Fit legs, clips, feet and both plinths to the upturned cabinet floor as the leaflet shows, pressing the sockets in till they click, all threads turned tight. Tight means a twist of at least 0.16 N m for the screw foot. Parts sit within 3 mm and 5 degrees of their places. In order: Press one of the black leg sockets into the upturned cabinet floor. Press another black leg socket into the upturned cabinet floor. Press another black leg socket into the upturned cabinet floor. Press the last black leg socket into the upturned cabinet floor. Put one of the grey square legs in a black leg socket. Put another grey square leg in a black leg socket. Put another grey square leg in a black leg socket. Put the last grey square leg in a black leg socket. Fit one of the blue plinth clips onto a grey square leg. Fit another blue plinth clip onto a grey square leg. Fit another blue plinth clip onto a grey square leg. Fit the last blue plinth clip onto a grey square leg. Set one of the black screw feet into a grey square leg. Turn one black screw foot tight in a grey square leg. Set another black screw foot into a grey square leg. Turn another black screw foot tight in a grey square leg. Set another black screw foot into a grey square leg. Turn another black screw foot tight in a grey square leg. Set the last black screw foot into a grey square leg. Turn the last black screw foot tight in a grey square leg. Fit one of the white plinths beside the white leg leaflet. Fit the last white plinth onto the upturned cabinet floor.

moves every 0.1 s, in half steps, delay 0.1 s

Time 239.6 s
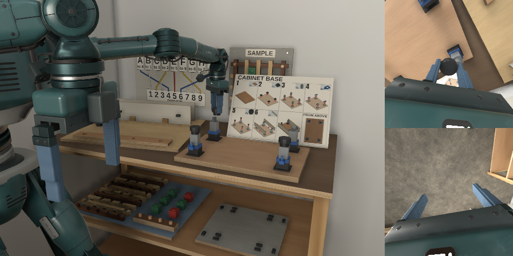C516 R464550357500600500535500594110e392506335 L525579575500600499460501592039e479510517

L502502499 B552503500
B558503500
B564503500
B566503500
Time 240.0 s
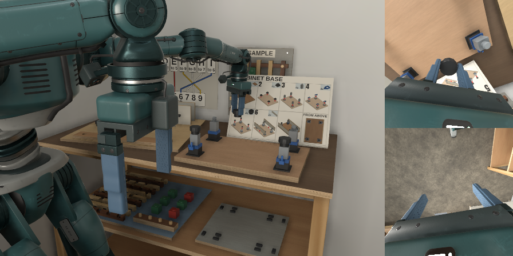C516 R486550350499600500535500594110e412506328 L547579568500600500460500592039e499510511

B567503500
B566504500
B564504500
B558503500
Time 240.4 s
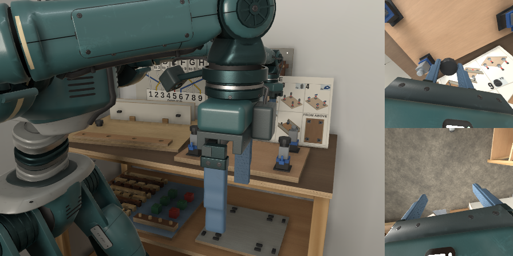C516 R514550341499600501535500594110e440506319 L574579559500600500460500592039e526510502

B550502500
B542502500
B533502501
B522501501
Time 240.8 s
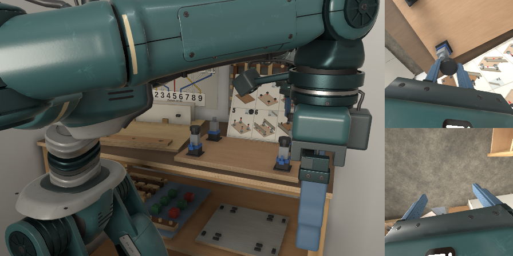C516 R534551334499600501535500594110e461506312 L594579553499600500460500592039e548510495

B510500500
hold
hold
hold
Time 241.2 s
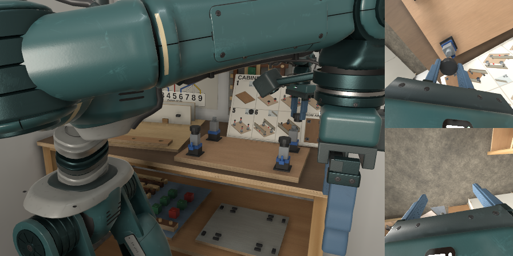C516 R537550333499600501535500594110e467506310 L597579551500600500460500592039e553510493

hold
hold
hold
hold
L503500498
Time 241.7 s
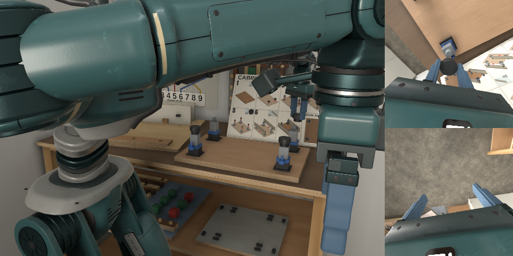C516 R537550333499600501535500594110e467506310 L597579552500600500460500592039e553510493

L506500495
hold
L502500499
hold
